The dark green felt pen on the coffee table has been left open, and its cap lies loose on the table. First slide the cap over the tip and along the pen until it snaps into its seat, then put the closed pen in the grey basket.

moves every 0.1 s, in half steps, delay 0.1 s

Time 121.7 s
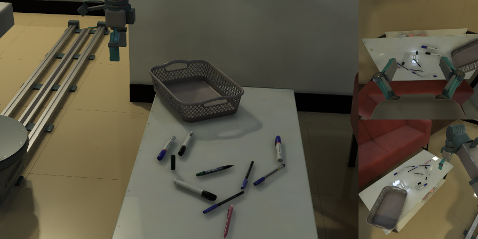C528 R458659634500600500510500600096e439607648

hold
B500497500
B500488500
B500475500
B500461500
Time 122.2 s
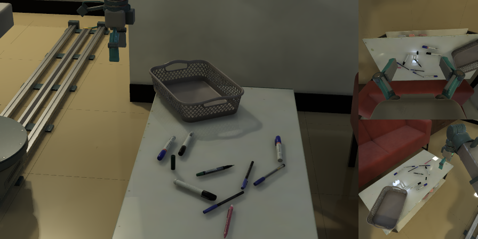C528 R458659631500600500510500600096e439607647

B500450500
B500442501
B500436501
B500432501
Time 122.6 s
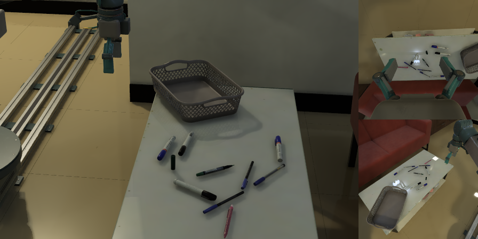C528 R456659607500600500510500600096e436607622

B500431500
B500433500
B500437500
B500444500
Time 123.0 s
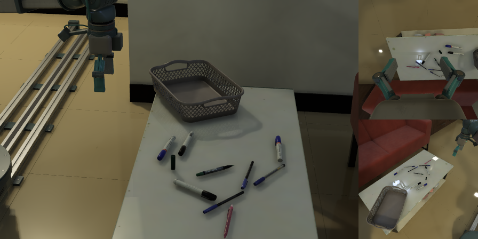C528 R454659583500600500510500600096e434607601

B500453500
B500464501
B500477501
B500490500
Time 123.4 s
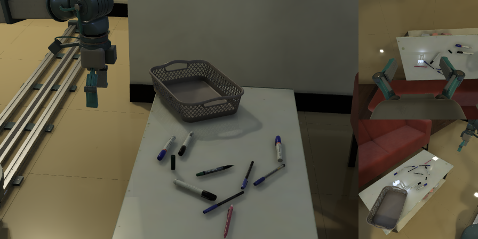C528 R452659565500600500509500600096e432607581

hold
hold
hold
hold
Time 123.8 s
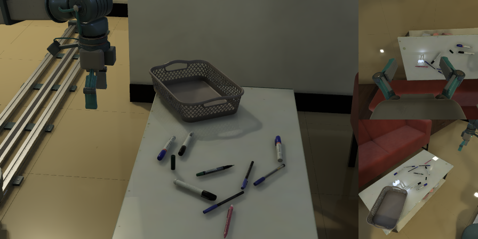C528 R452659564500600500510500600096e432607578

hold
R500502500
R500512500e500512500
R500526500e500526500
R500544500e500544500
R500560500e498560499
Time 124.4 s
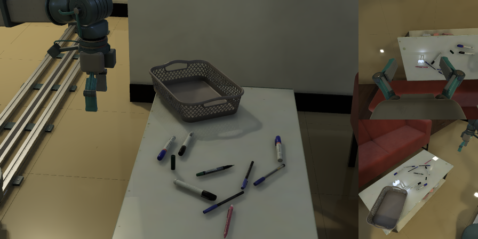C528 R452661564500600500510500600096e432608578

R500570500e498570499
R500570500e500570500
R500568500e500568500
R500566500e499564502
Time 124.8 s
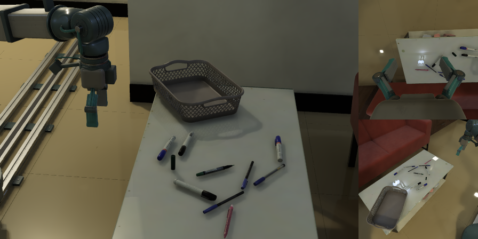C528 R452671564500600500510500600096e432618578

R500562500e500562500
R500558500e500558500
R500556500e500556500
R500554500e500554500
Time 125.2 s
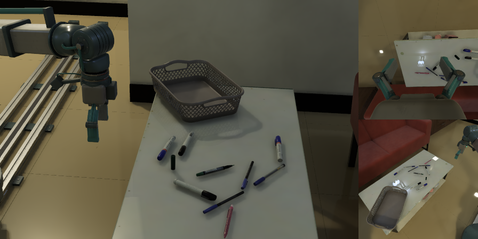C528 R452681564500600500510500600096e432628578

R500554500e500554500
R500552500e500552500
R500544500e500546500
R500532500e500534500
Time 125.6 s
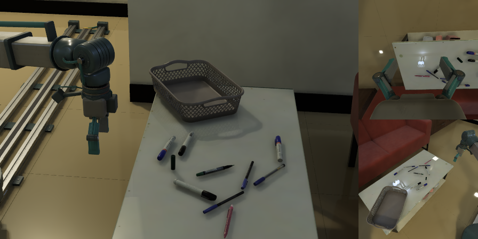C528 R452690564500600500510500600096e432637578

R500516500
hold
hold
hold
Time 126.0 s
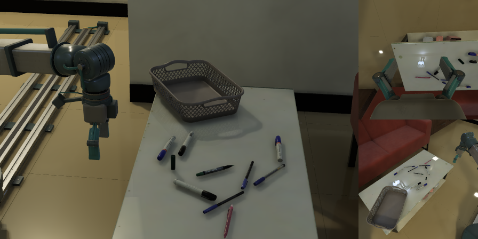C528 R452692564500600500510500600096e432641578

R506504506503506499460
R510506514508512498460
R520512524515524495460
R527516531520532494500
R532520539525538494460
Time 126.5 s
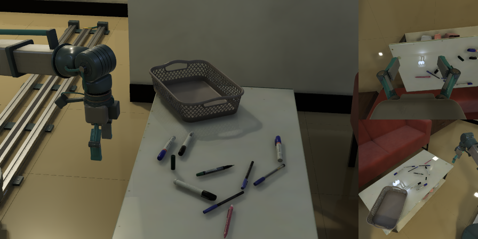C528 R454693566501600504517495598082e433641578

R535520541528542494462
R536520544528544497500
R536522544530544498500
R536522544532544499500
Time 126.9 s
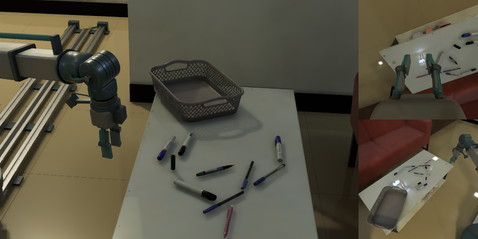C528 R459696572507598518538481591038e435645577

R536524544531542500500
R536522544532542501500
R536524544531542503500
R536524544533542504500
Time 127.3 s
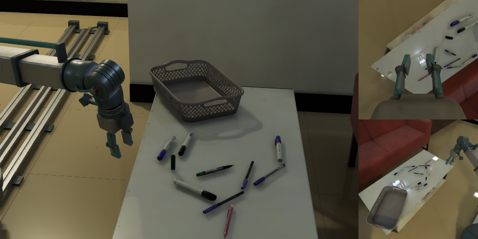C528 R465700580513593533560466573038e438651576

R536524544533540507500
R536524544535540508500
R536526544534538510500
R535528546534538510500
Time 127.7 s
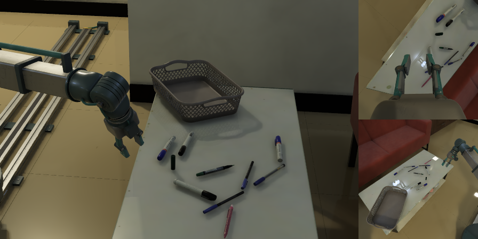C528 R470704586517588545573458554038e440656575

R535526546536538511500
R533528545536536514500
R534528543538536515500
R534528543537534516500
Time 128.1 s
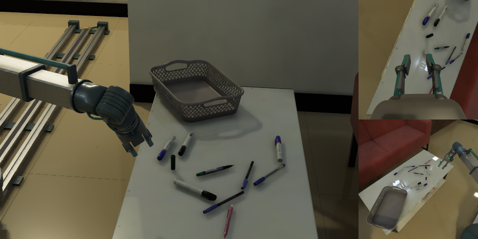C528 R476708593522579557584455530038e442663575

R534530543537534516500
R534530543538532519500
R533532545538530519500
R533532545539528520500
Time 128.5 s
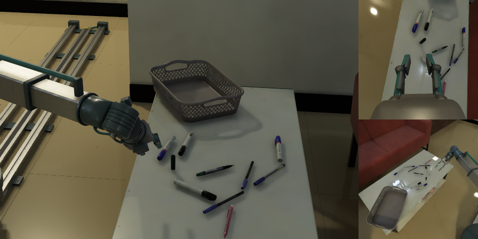C528 R481713600526569567592460505038e445672576

R533532545539528520500
R533534542540528523500
R533536542540526523500
R530538543539524525500
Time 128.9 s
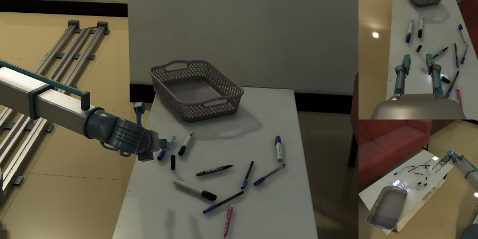C528 R486718607530557576595472483038e448682577

R528540541539522525500
R527540540539520525500
R526544538539518525500
R524544537529514518500
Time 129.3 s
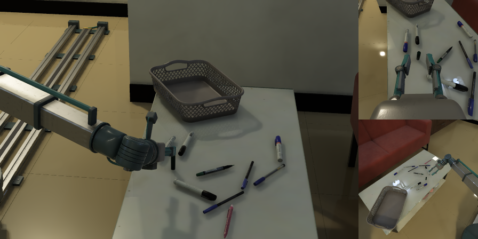C528 R491724613533544583594490468038e451694579

R519542531519508512500
R512530522
hold
hold
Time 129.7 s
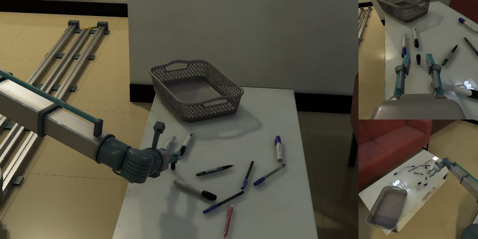C528 R494730618534537586593500463038e453704581

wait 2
R501510506
R504522512
R506538520
R508546524
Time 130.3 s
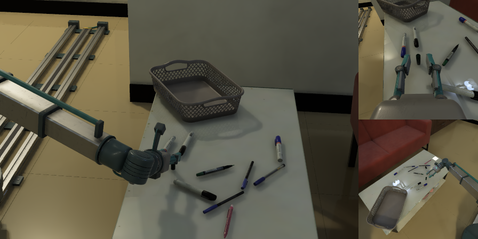C528 R494731619534537586593500463038e454706582

R510548525
R509544523
R507530516
hold
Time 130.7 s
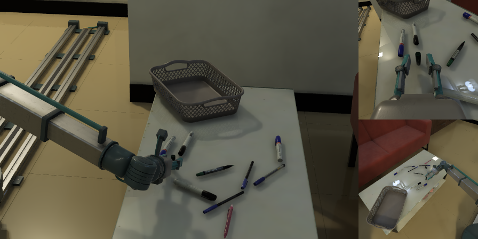C528 R495738622534537586593500463038e455712586

hold
R500502500500500500462
hold
hold
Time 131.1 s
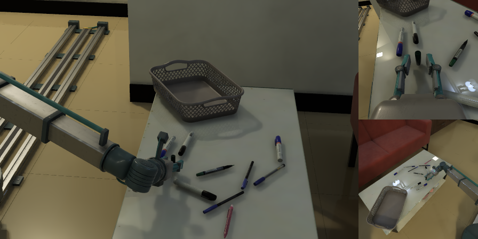C528 R496741623534537586593500463038e455714587

hold
hold
hold
hold
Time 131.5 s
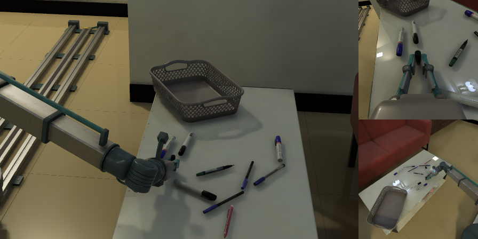C528 R496741623534537586593500463013e455714586

hold
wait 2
R502490501494504501500
R507478504490506505500
R516466508477512509500
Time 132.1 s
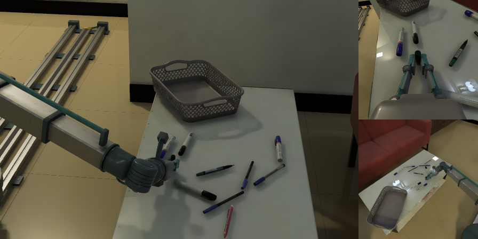C528 R496741623534538586593500463013e455713587

R529462511469516516500
R539462513462520519500
R548466514458522521500
R554470515457524523500
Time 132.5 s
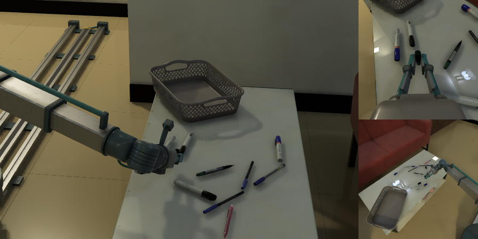C528 R499735625537552577590501456013e456702592

R559476516457524523500
R561480515458524525500
R561484515460524527500
R564488514461524528500
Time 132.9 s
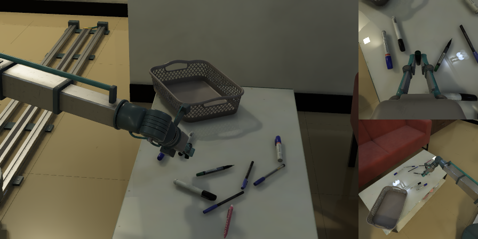C528 R508731627538572558584501445013e464688604

R564492514460524529500
R565494513462524530500
R567496514464524531500
R566500511465524532500
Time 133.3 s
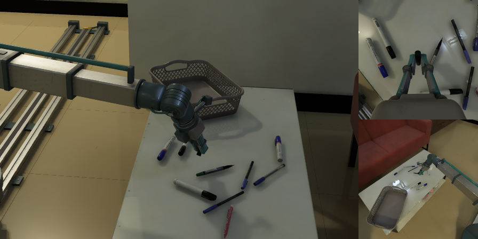C528 R518730629531588537576501435013e476679616

R566502511464522534500
R566504511466522535500
R568506512468522536500
R567510509469524537500
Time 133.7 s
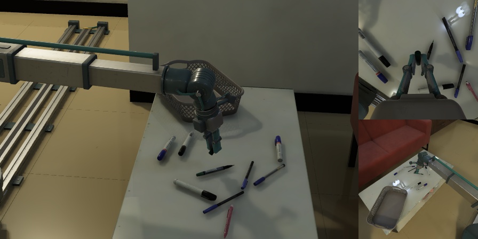C528 R528730631518597517567501426012e494675627

R567512509469524537500
R567516507470524540500
R565520506472524541500
R562524506474522541500
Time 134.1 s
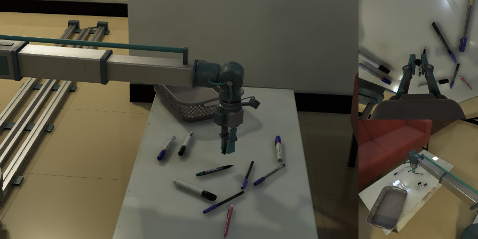C528 R539731632498600499557500418012e515675637

R558528506475522539500
R546530503481518533500
R534530502487512525500
hold
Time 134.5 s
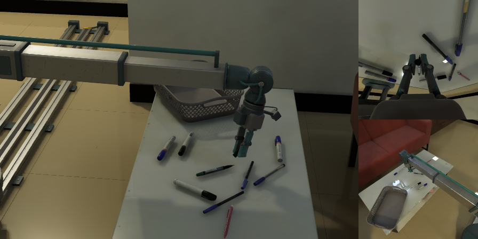C528 R549736633475596487546500411013e540682644

hold
R502504501499502502500
R500502500
hold
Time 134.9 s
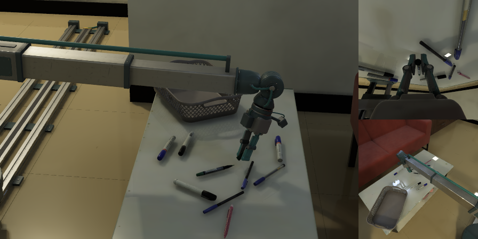C528 R550738633470594485544500410013e542684644

hold
R497504498
R493510496
R489514495
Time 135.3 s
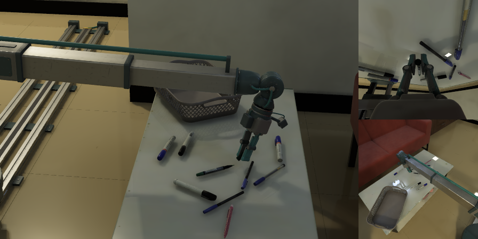C528 R550739633470594486544500410013e542684644

R487518494
R489518495
R490518494500500500510
R493512496500500500505
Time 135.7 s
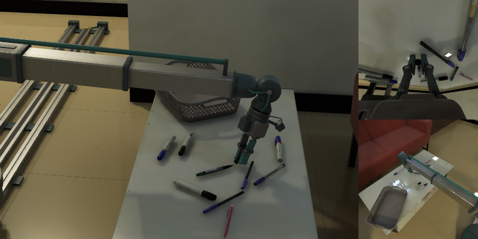C528 R548741632470594486544500410013e540686644

R497508498
hold
hold
hold
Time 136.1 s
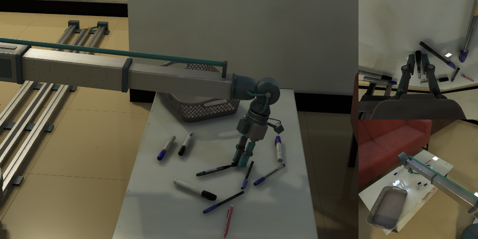C528 R547743632470594486544500410018e540687643

hold
hold
hold
hold
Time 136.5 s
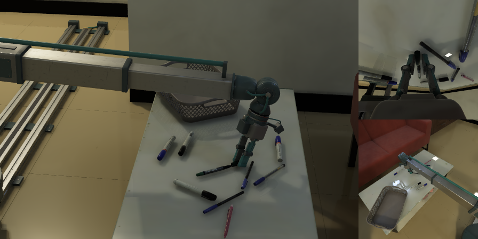C528 R547743632470594486544500410018e540688643

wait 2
R500500500503500495500
R497500501506500487500
R496502500512500477500
R494502498515500469500
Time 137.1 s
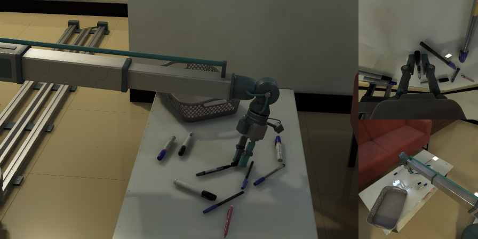C528 R547743632472595487544500410018e538687643

R494504498516500467500
R494504498514500471500
hold
hold
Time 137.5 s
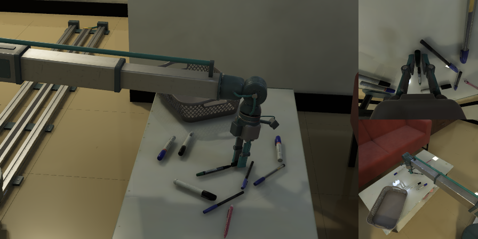C528 R546743632490599495544500410018e527685638

R501502498502500497500
R501502498
hold
R500502500500500500483
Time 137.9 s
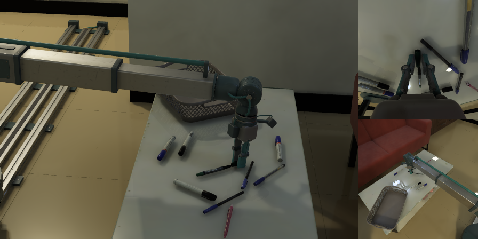C528 R546743632492600496544500410017e526685638

hold
hold
hold
hold
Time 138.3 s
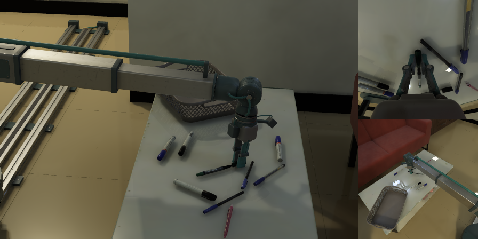C528 R546743632492600496544500410013e526685638

hold
R498502499
R495500497
R489500495
R485500493
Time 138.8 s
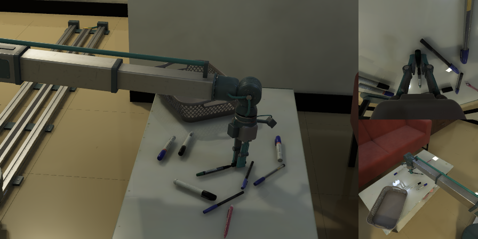C528 R546743632492600496544500410012e526685638

R485500493
R490500494
hold
hold
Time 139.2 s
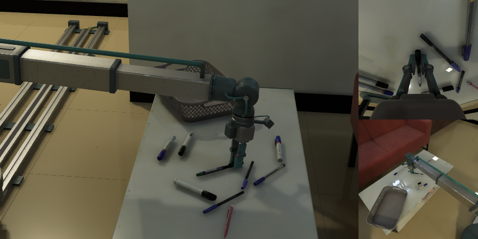C528 R544743631492600496544500410012e524685637

hold
hold
R500500500500500500518
hold
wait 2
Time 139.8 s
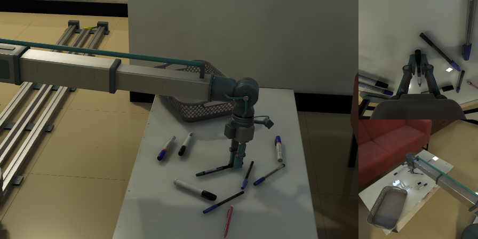C528 R544743630492600496544500410015e524685636

hold
hold
R500496500501500498500
R496490500503500495500
R489482495507500485500
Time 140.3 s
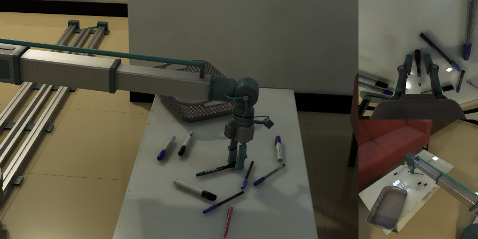C528 R544743630492600496544500410031e524685636

R480476490512500477500
R469476485516500467500
R461478480518500464500
R455484478518500460500
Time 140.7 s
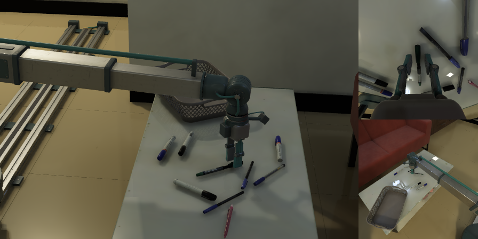C528 R541740629505600503544500410031e511682631

R453488477519500458500
R451492476521500456500
R449496475522500457500
R451500476521500459500
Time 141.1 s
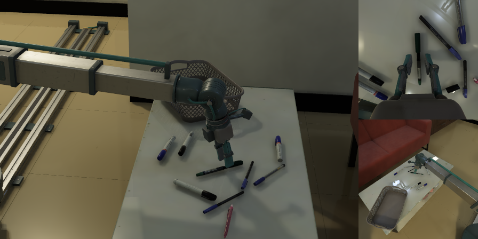C528 R534738626524596512544500410031e497682625

R454504476520500461500
R459506479518500464500
R466510483514500471500
R477508488508500479500
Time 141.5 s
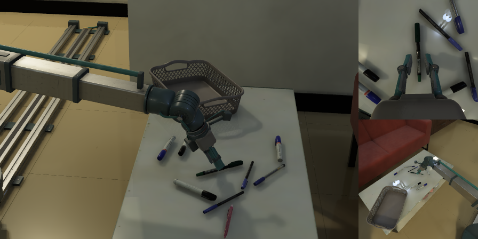C528 R527738622544587522544500410031e478687617

R488506493505500489500
hold
hold
R500500500
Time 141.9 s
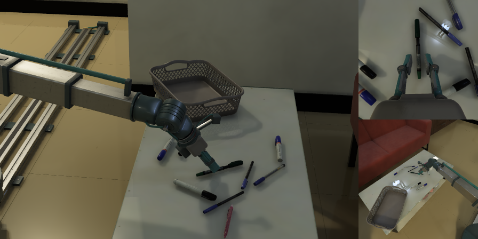C528 R524739621551582525544500410031e471690615

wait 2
R498506499
R498512499
R498518499
R498520499
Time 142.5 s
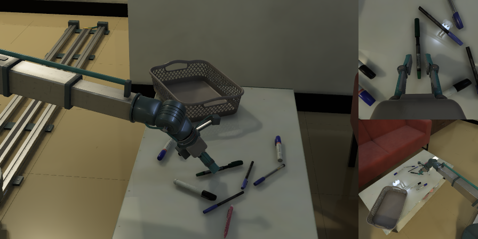C528 R524740621551582525544500410031e471691614

R498516499
hold
hold
R500500500500500500470
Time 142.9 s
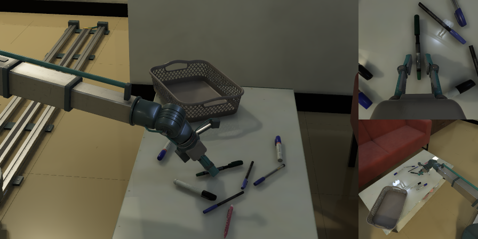C528 R524742621551582525544500410031e471693614

hold
hold
hold
hold
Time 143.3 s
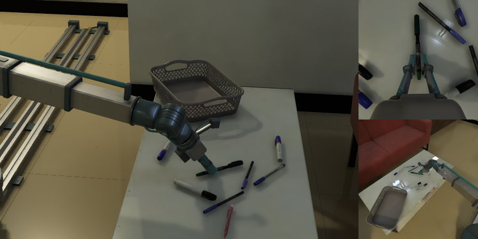C528 R524742621551582525544500410011e471693614

hold
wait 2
R505500503
R510498506
R518498509
